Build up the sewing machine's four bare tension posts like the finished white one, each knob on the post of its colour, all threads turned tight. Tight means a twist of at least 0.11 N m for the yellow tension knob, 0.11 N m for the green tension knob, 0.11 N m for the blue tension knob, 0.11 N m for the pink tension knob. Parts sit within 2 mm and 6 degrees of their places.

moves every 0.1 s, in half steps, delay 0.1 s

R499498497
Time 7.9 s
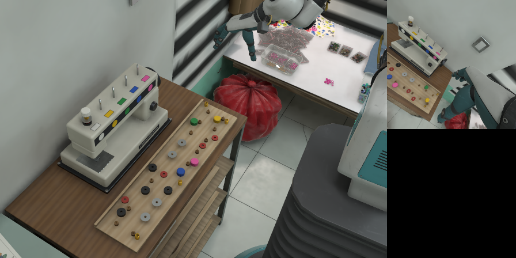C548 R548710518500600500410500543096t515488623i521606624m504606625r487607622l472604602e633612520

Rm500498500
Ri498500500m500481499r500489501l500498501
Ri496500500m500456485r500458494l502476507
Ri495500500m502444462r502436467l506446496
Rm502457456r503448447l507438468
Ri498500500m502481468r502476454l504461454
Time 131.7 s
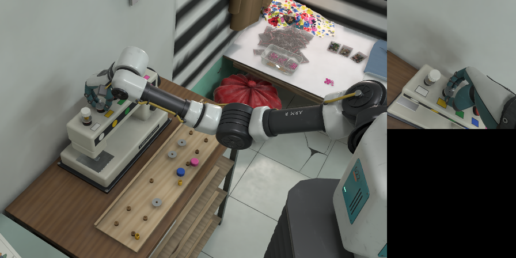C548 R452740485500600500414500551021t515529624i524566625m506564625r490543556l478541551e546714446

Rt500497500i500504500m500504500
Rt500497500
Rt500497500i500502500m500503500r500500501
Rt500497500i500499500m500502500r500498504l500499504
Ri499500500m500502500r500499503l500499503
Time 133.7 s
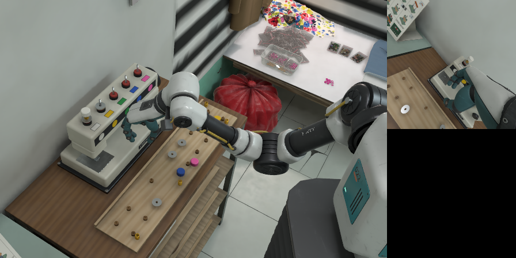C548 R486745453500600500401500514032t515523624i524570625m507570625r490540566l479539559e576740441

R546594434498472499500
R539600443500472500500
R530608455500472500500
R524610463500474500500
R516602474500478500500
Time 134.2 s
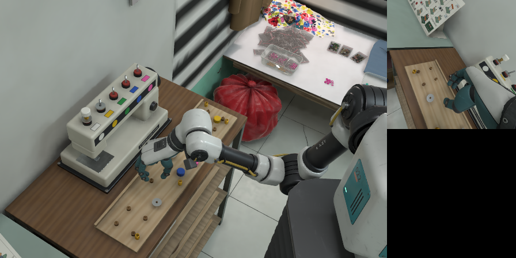C548 R494767441500600500400500493032t515523624i524570625m507570625r490540566l479539559e590747434

R509586482500484500500
R505568491500490500500
R503550495
R501530498
R501518498
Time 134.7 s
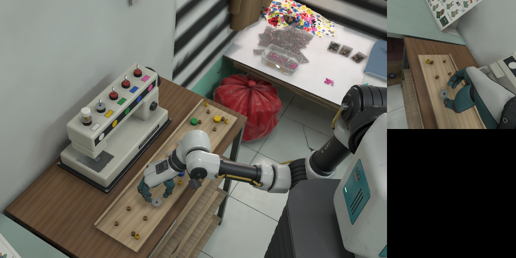C548 R496785438500600500401500483032t515523624i524570625m507570625r490540566l479539559e597748431

hold
hold
R501498498
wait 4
R498498499
hold
hold
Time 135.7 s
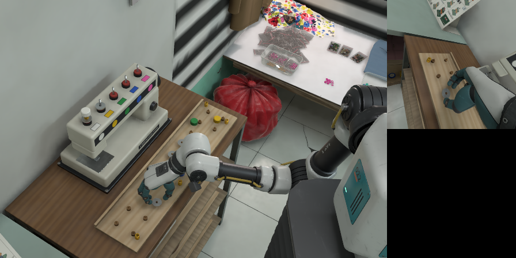C548 R496787438500600500401500483032t515523624i524570625m507570625r490540566l479539559e597748431

hold
R500506500
R500514500
R500520500
R501518498
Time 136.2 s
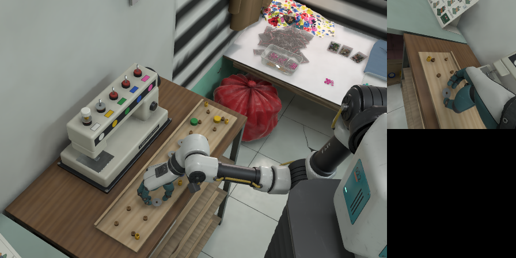C548 R496789438500600500401500483032t515523624i524570625m507570625r490540566l479539559e597748431

R501514498
R501508498t500505500i500496500m500496500
hold
R501500498t500505500m500496500
R501500498t500505500i500496500m500496500
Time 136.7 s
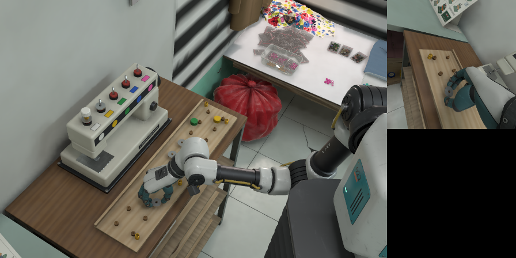C548 R496792438500600500401500483025t515527624i524567625m507567625r490540566l479539559e597748431

Rt500499500m500498500
R501500498t500502499i499500500m499500500
Rt501507498i499499499m500498499r500500499l500500499
Rt501512497i499498499m500497499r500500497l501500497
hold
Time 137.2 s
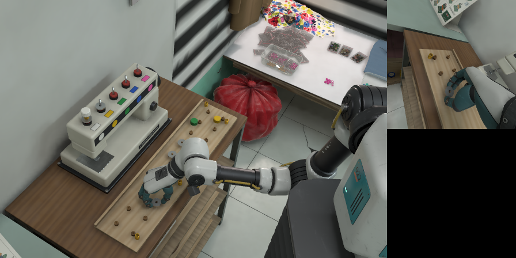C548 R496793438500600500401500483023t515528624i523566625m506566625r490540565l479539559e597748431

Rt501509498i500496499m500496498r500500497
R501494498r500500497l501500497
R501486498
R501470498r500500497
R500454500r500500497l500500498
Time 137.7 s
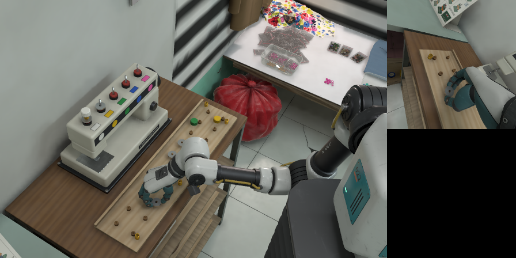C548 R496791438500600500401500483022t515529624i524566625m506566625r491540561l480539555e597748431

R497432505500504500500
R498414512500508500500
R495398522500516500500t500508498r499501498l500501499
R492386532500522500500
R489384544500526500500
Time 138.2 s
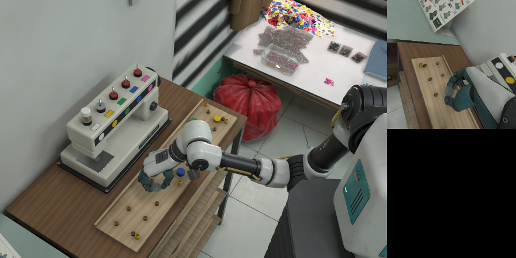C548 R495773441500600500400500490022t515529624i524566625m506566625r490540558l479540552e595747434

R486386553500528500500r500501499l500501499
R481392562500528500500
R476398571500528500500
R472404580500528500500r500501499l500501499
R467414584501528498500
